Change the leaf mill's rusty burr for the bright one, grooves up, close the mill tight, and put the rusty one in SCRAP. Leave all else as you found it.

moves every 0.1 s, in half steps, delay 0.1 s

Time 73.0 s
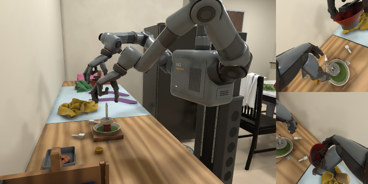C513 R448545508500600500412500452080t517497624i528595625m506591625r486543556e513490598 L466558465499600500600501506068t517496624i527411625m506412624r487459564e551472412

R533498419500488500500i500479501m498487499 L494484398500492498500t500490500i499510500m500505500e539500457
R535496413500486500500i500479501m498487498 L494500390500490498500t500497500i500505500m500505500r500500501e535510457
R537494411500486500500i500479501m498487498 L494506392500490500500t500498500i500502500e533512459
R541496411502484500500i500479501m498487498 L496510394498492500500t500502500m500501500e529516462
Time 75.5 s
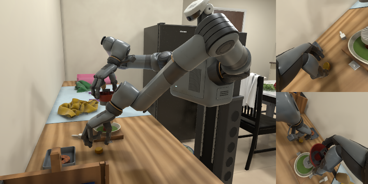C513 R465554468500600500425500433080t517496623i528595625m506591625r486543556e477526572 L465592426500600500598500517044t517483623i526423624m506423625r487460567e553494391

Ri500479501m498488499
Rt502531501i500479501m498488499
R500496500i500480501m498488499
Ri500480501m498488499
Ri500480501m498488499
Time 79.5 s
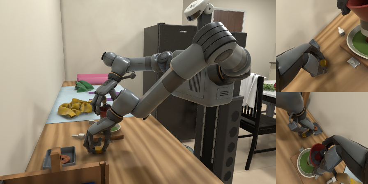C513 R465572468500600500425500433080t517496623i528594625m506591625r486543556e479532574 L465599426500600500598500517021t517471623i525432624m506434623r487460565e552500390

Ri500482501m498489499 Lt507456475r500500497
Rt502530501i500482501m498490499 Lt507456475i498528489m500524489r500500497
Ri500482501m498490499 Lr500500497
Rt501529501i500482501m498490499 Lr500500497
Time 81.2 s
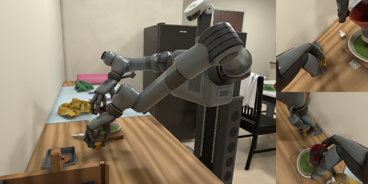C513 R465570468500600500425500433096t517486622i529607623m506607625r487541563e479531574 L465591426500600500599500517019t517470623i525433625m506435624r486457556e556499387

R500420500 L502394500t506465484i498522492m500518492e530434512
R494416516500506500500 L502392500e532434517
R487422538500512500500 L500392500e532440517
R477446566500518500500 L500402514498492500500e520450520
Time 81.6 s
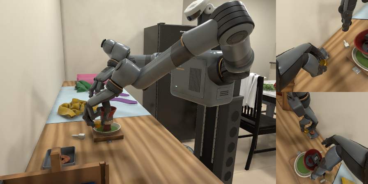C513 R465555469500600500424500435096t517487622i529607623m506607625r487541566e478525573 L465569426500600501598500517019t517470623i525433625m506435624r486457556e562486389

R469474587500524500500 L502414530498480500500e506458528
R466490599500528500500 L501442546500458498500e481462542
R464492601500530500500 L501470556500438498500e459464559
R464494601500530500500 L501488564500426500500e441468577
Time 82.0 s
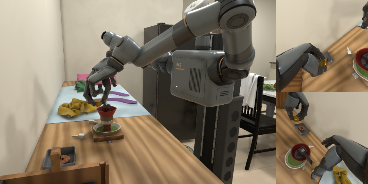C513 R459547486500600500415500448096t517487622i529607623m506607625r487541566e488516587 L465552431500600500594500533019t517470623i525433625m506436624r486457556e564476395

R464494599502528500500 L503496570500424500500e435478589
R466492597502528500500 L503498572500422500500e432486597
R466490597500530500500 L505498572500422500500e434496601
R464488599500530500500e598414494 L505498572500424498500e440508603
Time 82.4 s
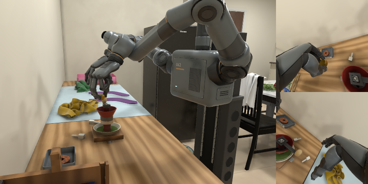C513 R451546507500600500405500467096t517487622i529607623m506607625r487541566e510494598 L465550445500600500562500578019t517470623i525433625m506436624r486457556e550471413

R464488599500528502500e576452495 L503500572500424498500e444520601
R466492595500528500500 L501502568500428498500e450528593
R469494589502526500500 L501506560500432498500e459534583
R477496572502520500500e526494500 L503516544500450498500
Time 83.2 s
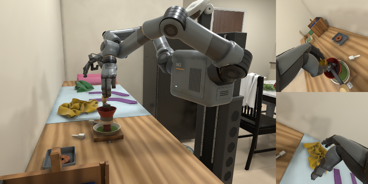C513 R440543539500600499400500500096t517487622i529607623m506607625r487541566e531481597 L466554467500600500485500599019t517470623i525433625m506436624r486457556e533481443

L500512500
hold
Lt504464483m500517492
hold
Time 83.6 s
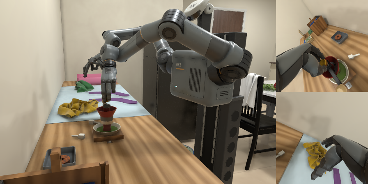C513 R440543540500600500400500500096t517487622i529607623m506607625r487541566e531481597 L466558467500600500485500599019t517470623i525433625m506436624r486457556e532483443

L500502498
L500506498
L500510498
L502510500
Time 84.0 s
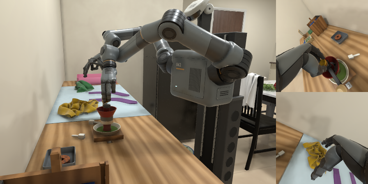C513 R440543539500600500400500500096t517487622i529607623m506607625r487541566e531481597 L466559467500600500485500599019t516470623i525433625m506435624r486457556e532483442

L502510500
L500510500
hold
hold
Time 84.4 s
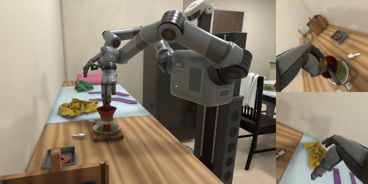C513 R440543539500600500400500500096t517487622i529607623m506607625r487541566e531481597 L466561467500600500485500599019t516470623i525433624m506435624r486457556e531484442

Lt506463482i498523491m500518491
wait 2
L500502502502516500500
L500500500502536502500t507461481i498524491m500519491
L500500500500554502500
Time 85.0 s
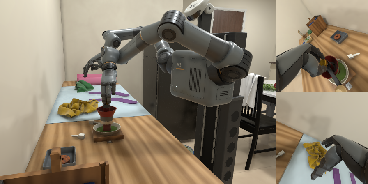C513 R440543540500600500400500500096t517487622i529607623m506607625r487541566e531481597 L466561467500600500489500599019t516470623i525433624m506435624r486457556e532484442

L500498500500568500500e525468460
L498498498500586500500
L498498498502600502500
L498498496502608502500e543478413
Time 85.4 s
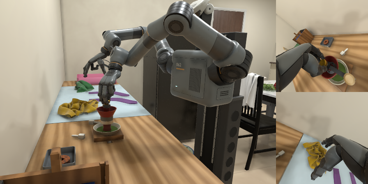C513 R440543540500600500400500500096t517487622i529607623m506607625r487541566e531481597 L466561467500600499538501592019t516470623i525433624m506436624r486457556e537478433

L496498496500610500500
L494496496500610500500e546504409
L494496494500610502500t506462481i498522491m500517492
L494496494500602502500e537518427
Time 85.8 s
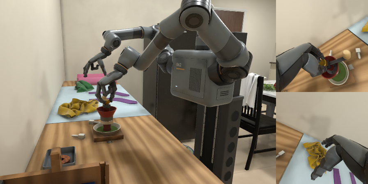C513 R440543539500600500400500500096t517487622i529607623m506607625r487541566e531481597 L467561467501600500593499536019t516471623i525434624m506436624r486457556e546475414

L494496494500592500500t506463483i498521492e529508456
L494498494500584500500e520498478
L492496494502574500500
L492496496502568500500e497540468
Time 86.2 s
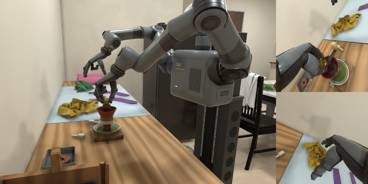C513 R440543540500600500400500500096t517487622i529607623m506607625r487541566e531481597 L467561466500600499594499466019t517471623i525433624m506436624r486457556e552478404

L492496496502566502500m500515493e487584448
L492496494500570500500e477624444
L492496494500578500500e467642461
L492498494502588498500e458624495
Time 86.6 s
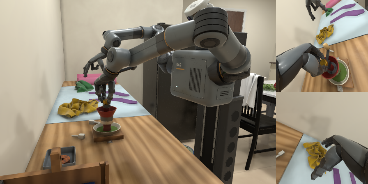C513 R440543539500600500400500500096t517487622i529607623m506607625r487541566e531481597 L466561466500600499565499424019t518471623i525433624m506437623r486457556e549493395

L492498494502598498500e445586533
L494498496502606498500t502464483i498523492e437554563
L496500498502610498500
L496500498502604498500
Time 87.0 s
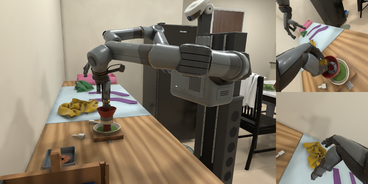C513 R440543540500600500400500500096t517487622i529607623m506607625r487541566e531481597 L466561467499600499500499400019t519470623i525432625m506436624r486457556e539513399

L498500498502586498500
L500500498500558500500t501478492i499515496m500511496e467498565
Re500498500 L500500500t501496499i500503499m500502499
L502500500500494498500t501501500i500499500m500499500
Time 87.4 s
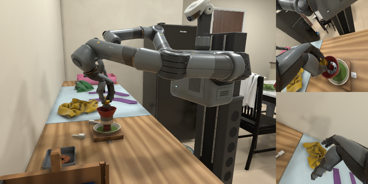C513 R440543540500600500400500500096t517487622i529607623m506607625r487541566e531481597 L465561467499600500442500419019t518469623i525431625m506435624r486457556e529516416

L500500498500466498500t500501500i500499500
L500498498500438498500t500501500i500498500m500499500
L500498496498410498500t500502500i500498500m500499500
L500496496500390498500t500508500i500495500m500495500r500501503e562476409
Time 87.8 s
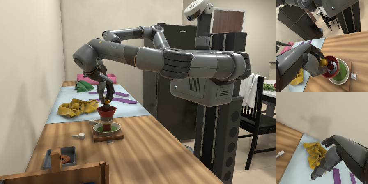C513 R440543540500600500400500500096t517487622i529607623m506607625r487541566e531480597 L465561467499600500460499408024t519472623i526429625m506433624r486457556e532516410

L500496498502384498500t499507500r500501505
L502498500502392500500t499504500r500500506e563424447
L504498504502408500500i500501499r500501506e550404477
L502498504502420500500t499500500i500504499r500501505e538380513
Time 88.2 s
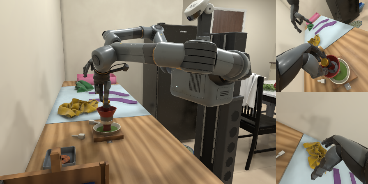C513 R440543539500600500400500500096t517487622i529607623m506607625r487541566e531481597 L465561466500600499538499408036t518479623i526424625m506429624r487458561e545506394

L502500502502426500500i500504500r500501504e529372540
L502498498500428500500r500501502
L502500500500432500500e513434538
L502500500502432500500
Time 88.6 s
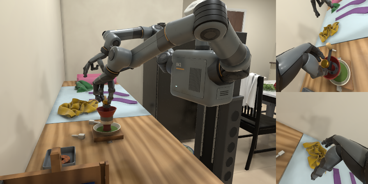C513 R440543540500600500400500500096t517487622i529607623m506607625r487541566e531480597 L465561466500600499582500443034t517479623i526428625m506428624r487459566e551482400

L500500498502424500500
L500500500500408500500
L500500504500394500500e469484557
L500500506502386500500
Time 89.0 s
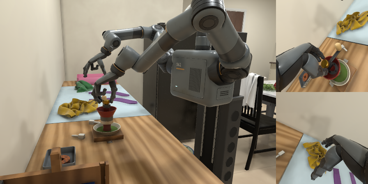C513 R440543539500600500400500500096t517487622i529607623m506607625r487541566e531480597 L466561466501600500600499496034t517479623i526428625m506428624r487460566e550477407

L502500504500384500500e456488593
L502500504500382498500
L502502504500382498500t500499501e452514599
L504502504500382498500
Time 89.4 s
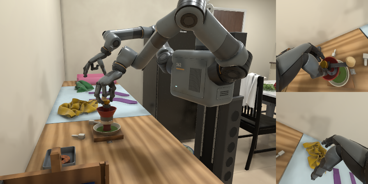C513 R440543540500600500400500500096t517487622i529607623m506607625r487541566e531481597 L466561466500600501569500573034t517479623i526428625m506428624r487460566e541475424

L506502504500390498500t500496500i500505500m500504500
L506502504500412496500t500494500m500509500e469538561
L504502504500440496500t500494500i500505500m500504500
Lt500495500i500505500m500505500
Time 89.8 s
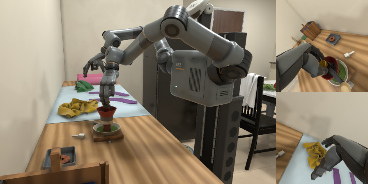C513 R440543540500600500400500500096t517487622i529607623m506607625r487541566e531481597 L466561466499600500498500600027t517476624i525432625m506432624r487460566e533482440

L502500500500506500500t501495498i500503499m500502499
L502500500500536500500t503475491i499513496m500513495r500500498
L500500498502562500500t506458480i498522492m500520490r500500497
L498498498502590500500t507452473i498527489m500524488r500500497e531460443
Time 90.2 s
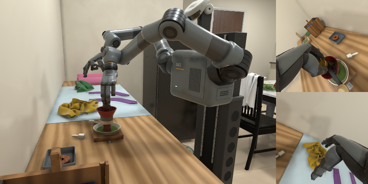C513 R440543540500600500400500500096t517487622i529607623m506607625r487541566e531481597 L466561466500600500498500600022t517473623i525434625m506436624r487460566e533482441

L496496496500610502500m500523488r500500497
L496496496500618502500t508452473i498527489m500524488r500500497
L494496496500618502500t508453474i498526489m500523488r500500497e548488405
L494496494500616502500t507457478i498523491m500521490r500500497
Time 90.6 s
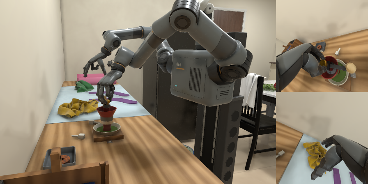C513 R440543540500600500400500500096t517487622i529607623m506607625r487541566e531480597 L466561467500600500567500575019t516472623i525435624m506437624r487460562e540475425

L494496494500616502500t506462483i498519493m500517492e546512407
L492496494500614500500t505468487i499516494m500514493r500499497
L492496494500608500500t504474491i499513496m500511495e533506453
L492496494502588502500t503477493i499511497m500509496e520500478
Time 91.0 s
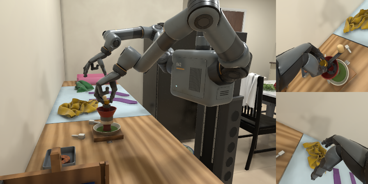C513 R440543540500600500400500500096t517487622i529607623m506607625r487541566e531480597 L466561467501600499600499498020t516472623i525435624m506437624r487460559e549477407

L492496496502570502500t502478493r500499499
L492496496502564502500t502475492i499513496r500498499e497546462
L492496496502566502500t502471489i499515495m500511495e485594442
L492496496502572500500t503466486i499517494m500513494e477632440
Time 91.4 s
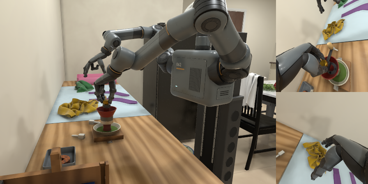C513 R440543540500600500400500500096t517487622i529607623m506607625r487541566e531480597 L466561467500600499582499443021t518473624i525434625m506438624r487458557e551481401

L492496496502576500500t503463484i498519493m500515493e469638463
L492496494502584500500t503462483i498520492m500516492e460614497
L494496496502596500500t503462483i498521492e447582531
L494498498502608500500t503464484
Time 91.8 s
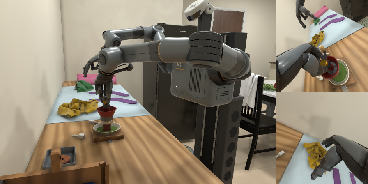C513 R440543539500600500400500500096t517487622i529607623m506607625r487541566e531481597 L466561467500600499539499408019t518472623i525433625m506438624r486457556e545507394

L496498498502616500500m500516492
L498500498502608500500t502467486i498521493m500515493e434516599
L498500500500586498500t501468487i498521493m500515493
L500500500500558498500t501469487i498520493
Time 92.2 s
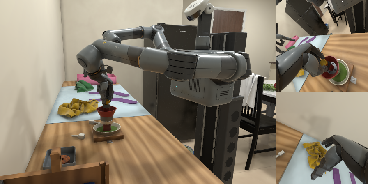C513 R440543540500600500400500500096t517487622i529607623m506607625r487541566e531480597 L465561467499600500461500408019t518471623i525433625m506437624r486457556e532516409

L500500498t502470488m500514493
L500500498500508500500m500514494
hold
hold
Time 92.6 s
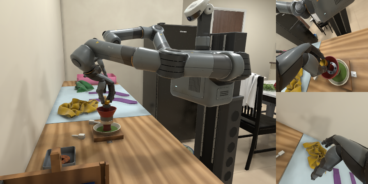C513 R440543540500600500400500500096t517487622i529607623m506607625r487541566e531481597 L465561467499600500438500422019t517471623i525433625m506436624r486457556e528516418

L498498498500470498500t501483495i499511497m500508497
L496498496500440498500t500498500i500501500m500501500
L496498496500412498500t500501500i500499500m500499500e547490415
L496498496500392498500t500501500i500499500m500499500
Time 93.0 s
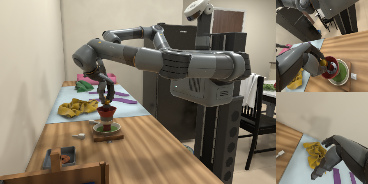C513 R440543540500600500400500500096t517487622i529607623m506607625r487541566e531481597 L465561467500600500455500411021t517472623i525432625m506435625r486457556e531516411

L498498496500384498500t500502499i500499499m500499499e569460413
L500498496502386500500t500503500i500499500m500497500e565434437
L502498500502398500500t500506500i500496499m500494500r500501503e557408467
L502498502502412500500r500501505e542390501
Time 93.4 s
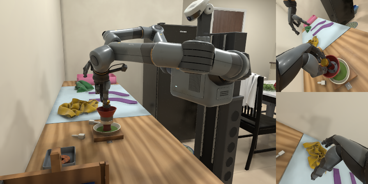C513 R440543539500600500400500500096t517487622i529607623m506607625r487541566e531481597 L465561466500600499533499406026t516474623i526429625m506434624r486457556e544507395

L502500504502420500500i500498499m500496500r500501505e531374535
L500500502502424500500i500501500r500501505e525382552
L502498498502430500500r500501505e515424542
L502500498500432500500i500502500r500501504
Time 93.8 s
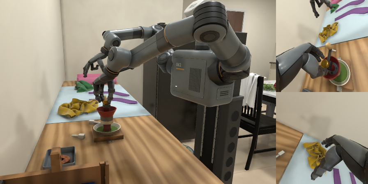C513 R440543540500600500400500500096t517487622i529607623m506607625r487541566e531481597 L465561466500600500581500442035t516478623i526426624m506428625r487459562e551483400

L502500498500424500500i500501500r500501503
L500500500500410500500
L500500504502398500500
L500500506502388500500e461484575
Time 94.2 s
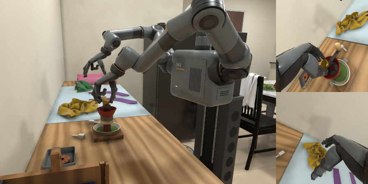C513 R440543539500600500400500500096t517487622i529607623m506607625r487541566e531480597 L466561466501600500600499495034t516479623i526428624m506428625r487460566e550477406

L502500504500382500500
L502500504498382500500e454498599
L504502502500382498500
L504502504500382498500e454526593
